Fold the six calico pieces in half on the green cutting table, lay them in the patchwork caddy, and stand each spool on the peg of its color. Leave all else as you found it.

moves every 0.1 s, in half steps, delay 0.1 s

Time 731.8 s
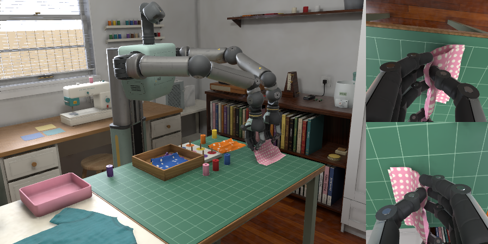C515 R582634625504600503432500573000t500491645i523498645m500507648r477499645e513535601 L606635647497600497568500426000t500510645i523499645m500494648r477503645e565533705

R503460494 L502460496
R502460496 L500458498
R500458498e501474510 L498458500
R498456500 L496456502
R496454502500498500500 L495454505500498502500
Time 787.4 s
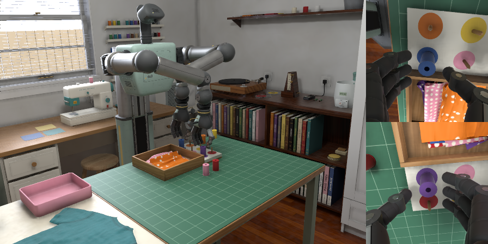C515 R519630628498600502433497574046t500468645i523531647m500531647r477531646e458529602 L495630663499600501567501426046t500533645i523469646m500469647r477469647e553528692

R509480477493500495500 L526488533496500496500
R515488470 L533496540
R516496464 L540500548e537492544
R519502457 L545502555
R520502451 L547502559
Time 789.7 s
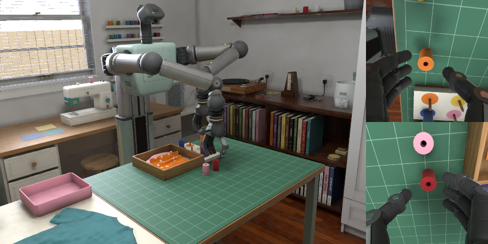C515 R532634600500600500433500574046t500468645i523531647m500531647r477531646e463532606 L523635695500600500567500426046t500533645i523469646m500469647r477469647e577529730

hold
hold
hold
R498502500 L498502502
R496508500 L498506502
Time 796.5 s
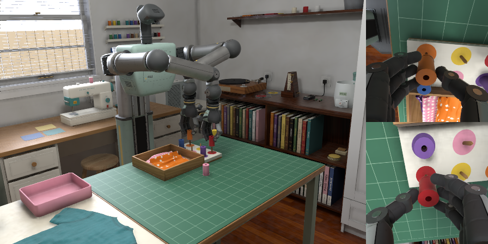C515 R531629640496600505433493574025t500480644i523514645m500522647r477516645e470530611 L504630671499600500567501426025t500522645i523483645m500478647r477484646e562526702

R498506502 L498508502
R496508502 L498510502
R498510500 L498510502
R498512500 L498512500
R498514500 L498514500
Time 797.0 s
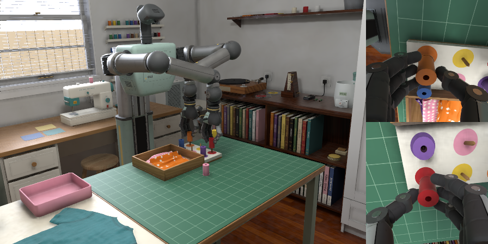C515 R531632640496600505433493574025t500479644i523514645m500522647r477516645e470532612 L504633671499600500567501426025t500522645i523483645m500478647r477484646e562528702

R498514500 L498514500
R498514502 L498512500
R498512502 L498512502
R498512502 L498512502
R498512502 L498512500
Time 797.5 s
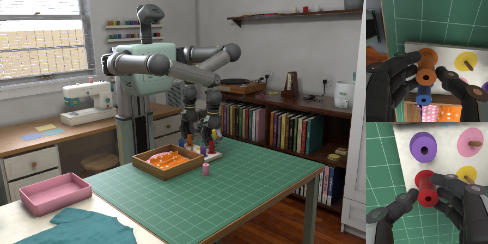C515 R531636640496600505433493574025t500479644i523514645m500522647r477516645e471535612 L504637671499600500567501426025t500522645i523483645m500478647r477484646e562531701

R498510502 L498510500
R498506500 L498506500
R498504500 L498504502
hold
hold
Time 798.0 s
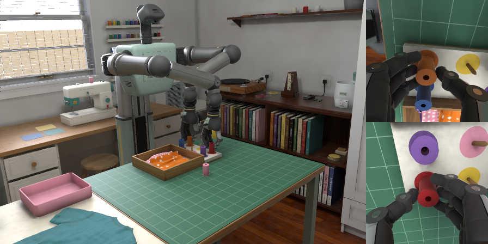C515 R531638640496600505433493574025t500479644i523514645m500522647r477516645e471536612 L504639671499600500567501426025t500522645i523483645m500478647r477484646e562533701

L498498500
hold
Rt500502500m500495499 Lt500498500m500504499
Rt500501500m500499500 Lt500499500m500501500
Rt500499500i500501500m500501500r500501500 Lt500501500i500499500m500499500r500499500
Lm500499500
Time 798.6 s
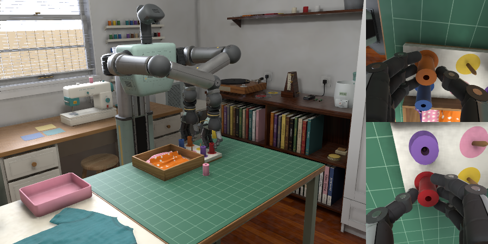C515 R531638640496600505433493574027t500479645i523514645m500523647r477516645e471536612 L504639671499600500567501426027t500522645i523483645m500477648r477484646e562533701

Rt500499500i500502500m500501500r500502500 Lt500501500i500498500m500499500r500498500
Rt500498500i500502500r500502500 Lt500502500i500498500m500499500r500498500
Rt500495499i500506500m500505499r500506500 Lt500505499i500495500m500496499r500494500
Rt500491500i500512501m500508500r500511501 Lt500508500i500491501m500493499r500489500
Rt500491500i500513501r500511501 Lt500508500i500489501m500493499r500488500
Ri500510501m500504500r500508501
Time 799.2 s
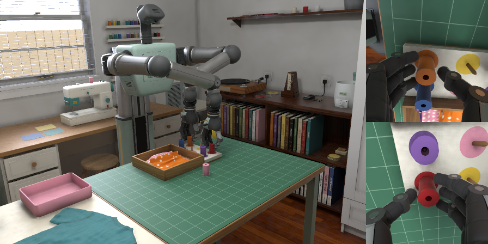C515 R531638640496600505433493574038t500473644i523523646m500529647r477524646e471536612 L504639671499600500567501426038t500528645i523476646m500472647r477476646e562533701

hold
Rr500503500 Lt500502500
hold
Ri500501500r500501500 Li500499500
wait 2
R498494500 L498494500502500500500
R498490500 L500490500
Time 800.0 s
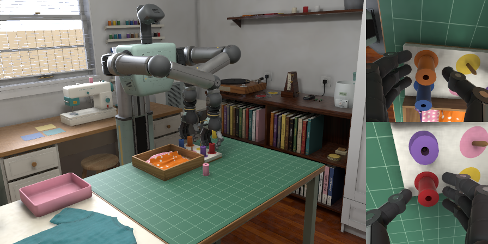C515 R531638640496600505433493574046t500468644i523531646m500531647r477531647e471536612 L504638671499600501567501426046t500532645i523469646m500469647r477469646e562532701

R498486500498500498500e500488500 L500484500502500502500
R496482502e500486502 L498480502504500504500
R496476502e500482502 L498478502
R500472500e498484498 L502476502502500502500
R501470490 L511476511
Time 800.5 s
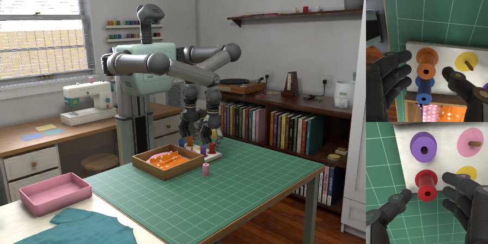C515 R531633640497600504433495574046t500468644i523531646m500531647r477531647e470532612 L504633671497600503567505426046t500532645i523469646m500469647r477469646e563529702

R501470478 L521478522
R504476467 L530484533
R503486459 L537490538
R496494448 L542498547e531492557
R489498441 L547504553e532494565
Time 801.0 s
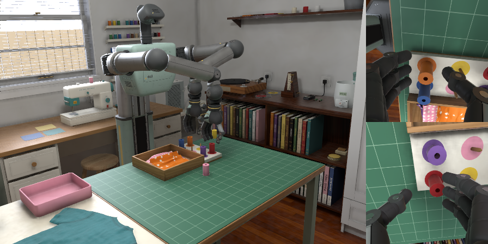C515 R532628630496600504433494574046t500468644i523531646m500531647r477531647e467529610 L513630680496600504567505426046t500532645i523469646m500469647r477469646e570526714

R482500430 L551506560
R477500426 L552506564
R475500422 L552508568
R473502423 L550508569
R473504429 L546508563
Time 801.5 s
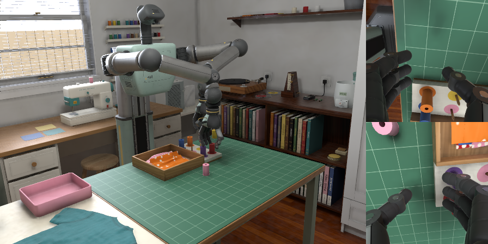C515 R526628610497600504433494574046t500468644i523531646m500531647r477531647e460528603 L527632697496600503567505426046t500532645i523469646m500469647r477469646e579527738

R476504436 L539506554e511502575
R479504442 L534506548e506498566
R482506452 L529506545e504504564
R485512457 L525506543
R488514463 L523506542
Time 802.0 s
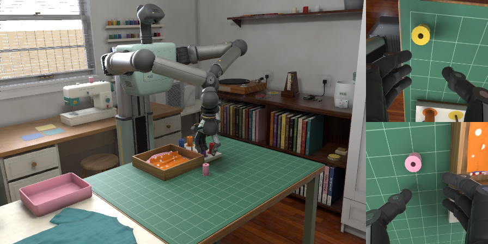C515 R522630595497600504433494574046t500468644i523531646m500531647r477531647e456529600 L536634710496600504567505426046t500532645i523469646m500469647r477469646e580529758

R488512469 L520504536
R491512475 L515504528500500498500
R492510483 L508502519
R495508491 L504502514
R496504496
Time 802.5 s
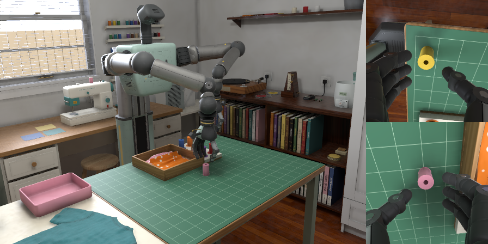C515 R520633589497600504433495574046t500468644i523531646m500531647r477531647e455531600 L540635717496600503567505426046t500532645i523469646m500469647r477469646e580531769

hold
hold
R496502500 L498502500
R496506500 L498506500
R496512498 L496510498
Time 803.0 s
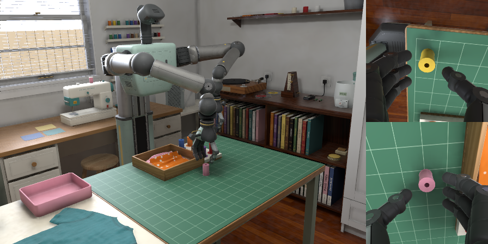C515 R520635589497600504433495574046t500468644i523531646m500531647r477531647e455532600 L541637717496600503567505426046t500532645i523469646m500469647r477469646e580531769

R498516498 L496514498
R498518500 L496516500
R496520500 L496518500
R496520500 L498518500e501520494
R496520500 L498518502e502526498
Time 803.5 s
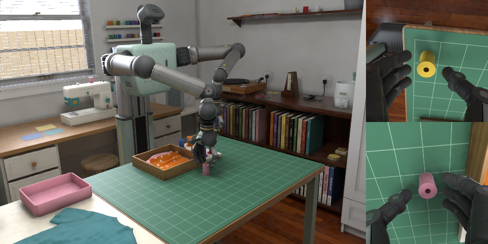C515 R520641589497600504433495574046t500468644i523531646m500531647r477531647e456535600 L540642717496600504567505426046t500532645i523469646m500469647r477469646e580534767

R498516500 L498514500e502518498
R498512502 L498510500e503510494
R496508502 L498506500
R496506500 L498504500
L498502500
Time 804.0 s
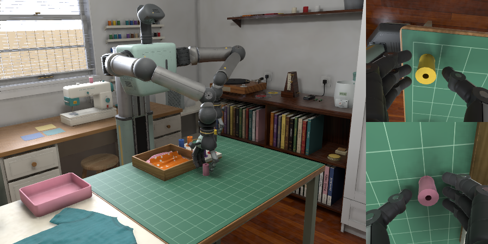C515 R520644589497600504433495574046t500468644i523531646m500531647r477531647e457538601 L540644717496600503567505426046t500532645i523469646m500469647r477469646e580537767

hold
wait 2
Rt500503500i500497500m500496500r500497500 Lt500497500i500503500m500503500r500503500
Rt500506500i500493500m500493500r500493500 Lt500493500i500507500m500507500r500506500
Rt500509500i500490500m500490500r500490500 Lt500490500i500510500m500510500r500509500
Rt500501500i500500501m500499500r500499500 Lt500498500i500501500m500501500r500500501
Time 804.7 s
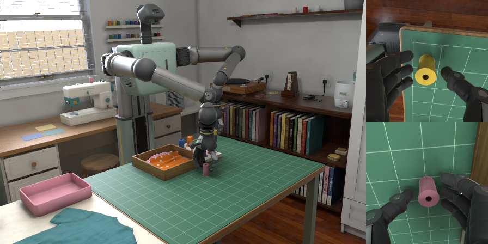C515 R520644589497600504433495574035t500472644i523525646m500525647r477525647e457538601 L540645717496600503567505426035t500527645i523475646m500474647r477474646e580537767

Rt500504500i500499500m500498500r500498500 Lt500496499i500502500m500502500r500502500
Rt500501500i500498500m500498500r500498500 Lt500499500i500501500m500501500r500501500
Rt500504501i500494500m500495500r500495500 Lt500495500i500505500m500505500r500505500
Rt500504500m500495500r500495500 Li500505500m500505500r500505500
Rt500504500 Lm500504500r500505500
Ri500499499 Lt500498499i500500499m500501499r500501499
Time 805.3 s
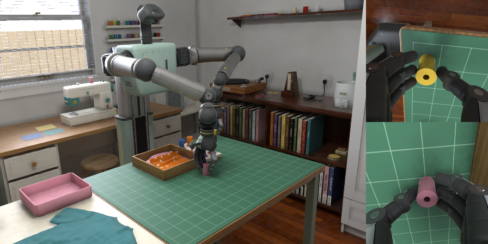C515 R520644589497600504433495574027t500477645i523520647m500521647r477520647e457538601 L540645717496600503567505426027t500522645i523480647m500478647r477479647e580537767

Rt500505498i500498499m500496499r500498499 Lt500495498i500501499m500503499r500501499
Rt500507498i500497499m500495498r500497499 Lt500492497i500502499m500505498r500501499
Lt500493498
Rt500507498i500497499m500493498r500497499 Li500503500m500506499r500502500
Rm500492498 Lm500508498
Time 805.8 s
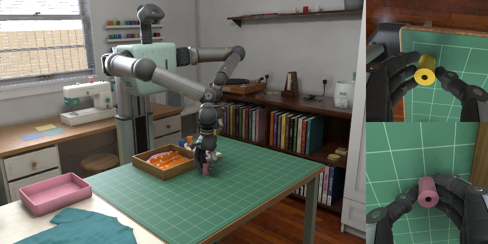C515 R520644589497600504433495574025t500479644i523517646m500522647r477517646e457538601 L540645717496600503567505426025t500520644i523482645m500477647r477481645e580537767

Ri500498500m500491498 Lr500502500
Lt500495499i500501500m500509498
Rr500499500 L496496500i500501500
R498492500 L496492500r500501500
R498486500t500505499m500492498 L498488500
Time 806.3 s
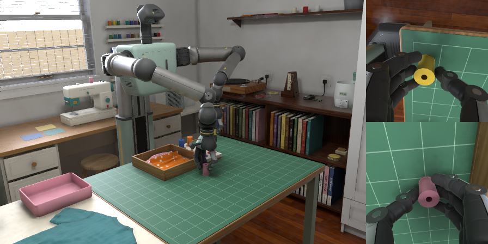C515 R520644589497600504433495574024t500480644i523515646m500522647r477515645e457537601 L540644717496600503567505426024t500520644i523484646m500477647r477483645e580537767

R496480502t500504499m500493498r500500501 L498484500
R496474502t500503499i500501500 L498480498m500508498
R496468500t500502499m500494498r500501500 L500478496t500496499m500507498
R494464503t500501500r500502500e500472502 L500476496r500499500
R493460507i500501500e496470500 L499476494t500497499i500499500
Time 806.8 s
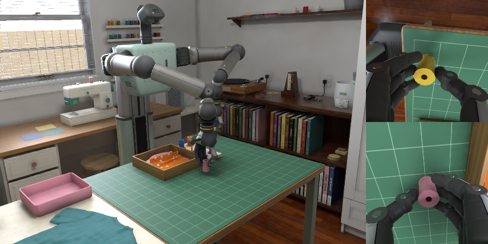C515 R520636589497600504433495574025t500479644i523516646m500521647r477516646e455532600 L541639717496600503567505426025t500520644i523484646m500477647r477483645e580535768

R488458520t500503499m500493498r500501500 L501478488
R478456535t500505498i500499500r500499500 L500478480
R473460545t500506498 L499476472m500508498
R470474550m500493498 L498478468t500495499
R469488558r500499500 L500480464i500501500r500501500
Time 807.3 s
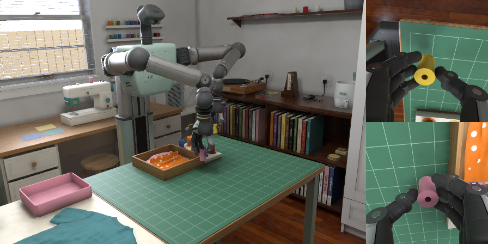C515 R515627597497600504433495574024t500479644i523515646m500521647r477516646e448525597 L541634712496600503567505426025t500520644i523483646m500478647r477482646e580531763

R466494567 L502484464m500508498
R463496575t500505499 L500486466
R461496579 L500488468t500496499m500507498
R463496579t500504499r500501500 L498488470t500497499i500499500m500506498r500499500e498488464
R466496570i500501500m500494499 L498490470t500498500m500505499r500498501e498488466
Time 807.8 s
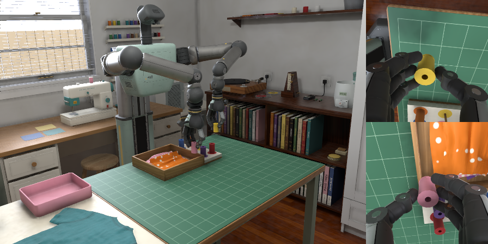C515 R505626618497600504433495574024t500479645i523515646m500521647r477515646e443525594 L542630701497600504567505426025t500520645i523484646m500478647r477483645e580528755

R471498564t500503499m500495499 L498490468t500499500i500498501e498490468
R478500555 L498492468
R486500550t500502499i500501500r500501500 L498492466r500499500
R494502549m500494498 L496492468i500499500m500504499
R502504548t500503499m500493498 L496492468t500499499r500499500
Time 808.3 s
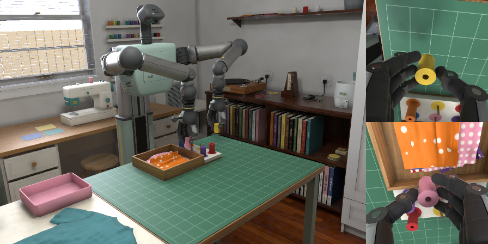C515 R500626633496600504433495574025t500478645i523516646m500521647r477516646e445526595 L542628693497600504567505426025t500521645i523482646m500478647r477481646e580526746

R510504547t500505499i500499500r500499500 L498494466
R515504543t500507498i500498500m500492498r500498500 L498496466
R518504534t500508498 L496496470t500496499m500505499
R515502526t500507498e530500519 L495496476t500493498i500502499m500506498r500502499
R512502519t500505499m500493498 L496498484t500491497i500503499m500507498r500503499
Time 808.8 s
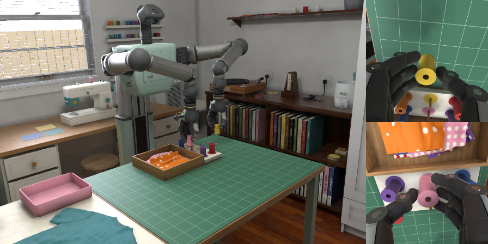C515 R504627642496600504433494574024t500479644i523515646m500521647r477515646e454527599 L542627685497600504567505426025t500522645i523482646m500478647r477481646e579526738

R507500511t500503499i500501500m500494498r500501500 L497498490
Rt500501499i500502500r500502500 Lt500494498
Rt500501500m500495499 Lt500495499m500507498
Rt500501500i500502501r500502501 Lt500496499r500499500
Rt500504499i500500501m500494498r500500501 Lt500497499i500499500m500506498
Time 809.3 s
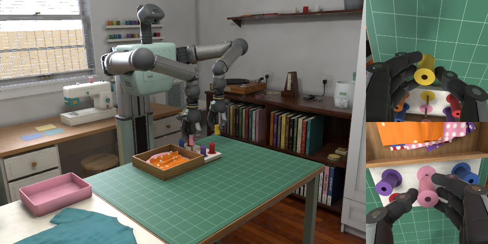C515 R506628644496600504433494574025t500478645i523516646m500521647r477517646e455527600 L541627683497600504567505426025t500520645i523484645m500478647r477483645e578526737

R496500502500500498500t500507498i500499500m500493498r500498500
R494502503t500506498r500498499 Lt500498500m500506499r500499501
R494504503500500498500t500504499m500495499r500499500 Lt500497499m500507498
R496504502500500496500t500503500i500501500r500501500 Lt500495498r500501500
R496504502t500502500m500495499 Lt500495498
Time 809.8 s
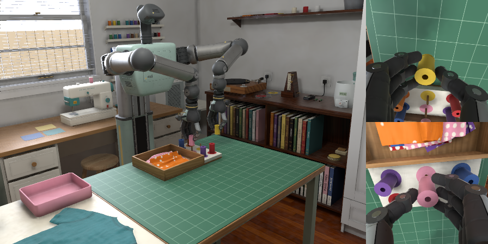C515 R505629645498600504433496574025t500478645i523516646m500521647r477516646e454528600 L542627683497600504567505426025t500521645i523484645m500478647r477482646e578526737

R496506502t500502500m500496499r500502500 Lt500496499m500506499r500501500
R496508500t500502499i500501500 Lm500507498
R498508500
R498510500t500502499
R498512500 Lm500506499r500499500
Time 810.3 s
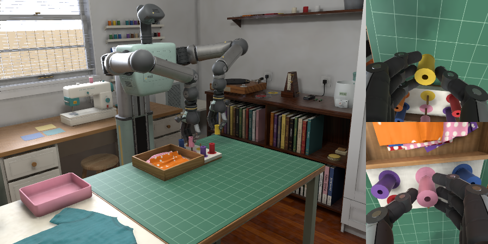C515 R505631645499600504433496574025t500478645i523517646m500521647r477517646e454529600 L542627683497600504567505426025t500521645i523484645m500478647r477483646e578526737

R498512500t500503499m500495499r500499500 Lt500497499m500505499
R498512502t500504499i500499500 Li500499501
R498514502t500505499
R498514500
R498512500t500504499 Lt500498500
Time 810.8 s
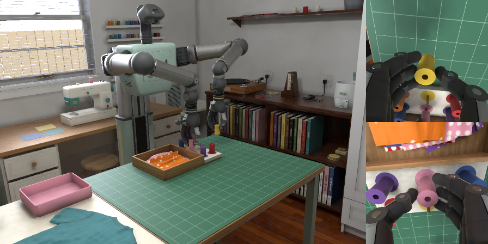C515 R505635645498600504433496574025t500478645i523516646m500521647r477517646e455532600 L542627683497600504567505426025t500521645i523483646m500478647r477482646e578526737

R498512500t500502499 Lr500499500
R496512500i500501500m500495498r500501500
R496508500t500501499 Lt500498499m500504499
R498504500t500501500m500496499 Li500499500
Rt500503499m500495499
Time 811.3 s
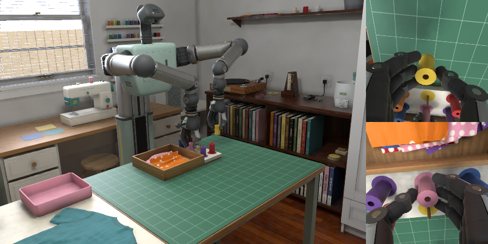C515 R505638645499600504433496574025t500477645i523517646m500520647r477517646e455534600 L542627683497600504567505426026t500521645i523482646m500478647r477481646e578526737

Rt500507499i500498500m500494499r500498500
Rt500508498m500494498 Lt500497499i500501500m500505499
Rt500507498 Lt500495499m500506499r500501500
Rt500503499i500500499m500496499 Lt500494498i500502499m500506498
Rt500499500i500501500m500499500r500501500
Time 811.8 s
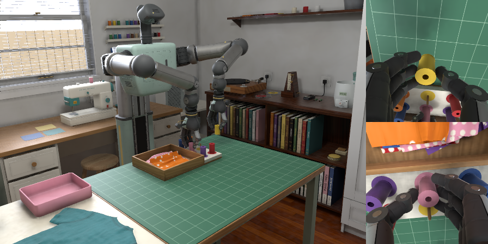C515 R505638645499600504433496574025t500479645i523515646m500522647r477515646e455534600 L542627683497600504567505426025t500521645i523483646m500478647r477482646e578526737

Rt500498500i500502500m500499500r500502500 Lt500496499
Rt500498500i500503501m500500499r500503500 Lt500497500m500505499
Rt500498500m500501500r500503500 Li500499501
Rt500498500i500503500r500503500 Lt500497499
Rt500495500i500506500m500505500r500506500
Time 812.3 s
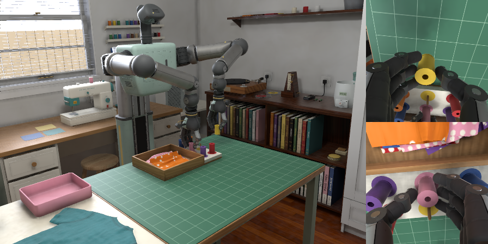C515 R505638645499600504433496574029t500476645i523519646m500523647r477519646e455534600 L542627683497600504567505426025t500521645i523483646m500478647r477482646e578526737

Rt500492500i500510500m500507499r500510500 Lt500498499r500499500
Rt500491500i500511500m500508499r500511500 Lm500505499
Rt500494500 Lt500499500i500499500m500504499
Rt500497500m500503500
hold
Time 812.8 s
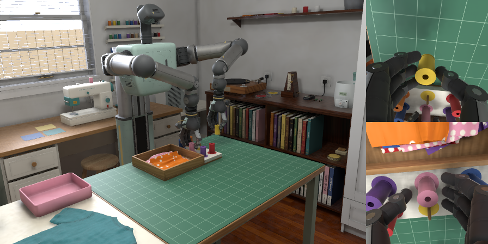C515 R505638645499600504433496574045t500468645i523530646m500531647r477530646e455534600 L542627683497600504567505426026t500522645i523482647m500478647r477481646e578526737

hold
hold
R498494502 Lr500499500
R498490502500500502500 L498498498
R498486500 L496498498
R498482500500500502500 L494500497
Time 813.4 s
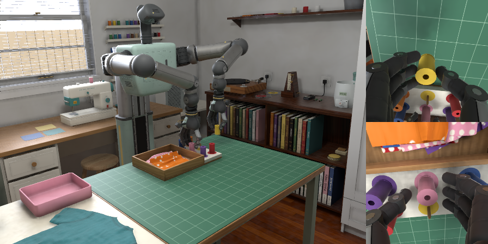C515 R505637645498600504433495574046t500468645i523530646m500531647r477531646e456533600 L542627682497600504567505426026t500522645i523482647m500478647r477480646e578526737

R498478500 L493500495
R496474500 L491498491t500497499r500501500
R489470493 L489498489
R480466484 L486498486
R469468474 L482498482
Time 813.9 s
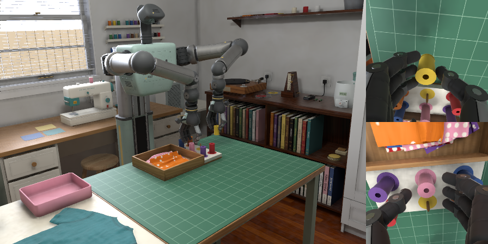C515 R504630644497600504433495574046t500468645i523530646m500531647r477531646e452529598 L540628680497600504567505426026t500521645i523482647m500478647r477481646e578526734

R460470467 L477498479
R453476461e447478478 L475496475
R449480458e446466482 L473496473
R442482453e438458485 L473498473
R438484449 L475498473
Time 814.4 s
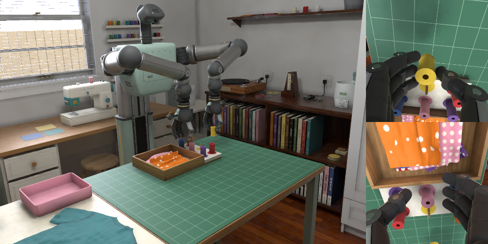C515 R493624634497600504433495574046t500468645i523530646m500531647r477531646e437520593 L534627674497600504567505426026t500521645i523482647m500478647r477481646e575526725

R431486446500500502500 L475498475
R429486442 L475496477e484496466
R428488440 L477498479e484496468
R424488440 L478498481
R427490444 L478500482
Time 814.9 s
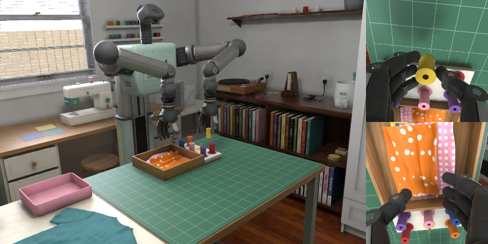C515 R472620616497600504433495574046t500468645i523530646m500531647r477531646e412519588 L527627666497600504567505426026t500521645i523482647m500478647r477481646e571526716

R431490448 L482500482
R433490447e420500507 L482500482
R436490451498500500500 L482500484
R438490453 L480502484
R438492455498500498500 L482502486
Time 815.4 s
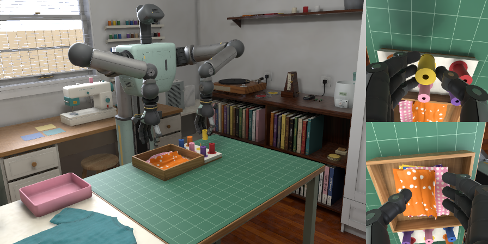C515 R456618603497600504433495574046t500468645i523530646m500531647r477531646e388520591 L523627661497600504567505426026t500521645i523482647m500478647r477481646e568527710

R438494457496500498500 L482502486
R441494459496500498500 L482502486
R447492464496500498500 L484502488
R454494469496500498500 L487500491
R465496478 L491500495
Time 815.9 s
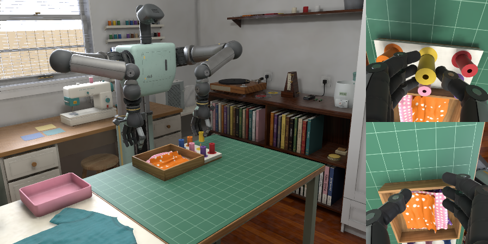C515 R439617590500600501433499574046t500468645i523530646m500531647r477531646e370527596 L518628657497600504567505426026t500521645i523482647m500478647r477481646e565528705

R476496487498500500500 L494500497
R489496493
hold
hold
hold
